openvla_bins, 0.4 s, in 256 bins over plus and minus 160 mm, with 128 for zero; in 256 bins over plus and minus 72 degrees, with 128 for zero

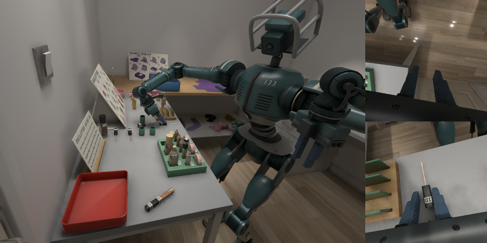R -118 -11 1076, 51 68 53, 29 45 -85, 24. L 324 100 499, -11 89 44, 22 45 -87, 28. Base. Camera 1305, 11 -90 -43

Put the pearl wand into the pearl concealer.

127 140 134 128 128 128 55 128 128 128 128 128 128 66 128 128 128
